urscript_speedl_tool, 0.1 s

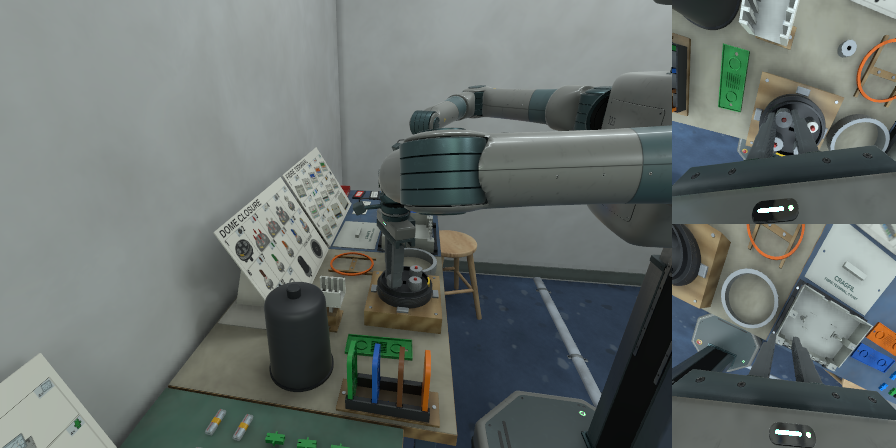R 251 433 1071, 0 100 0, -13 0 99, 30. L 122 496 753, 0 100 0, -22 0 97, 29. Base. Camera 601, -2 41 91, 100 4 0

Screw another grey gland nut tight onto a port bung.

speedl(in_tool([0.000, 0.000, 0.000, 0.00, 0.00, 0.00]), a=5) # right
rq_move(196) # right
speedl(in_tool([0.000, 0.000, 0.000, -0.01, 0.00, 1.96]), a=5) # left
rq_move(217) # left
set_base([0.000, 0.000, 0.00])
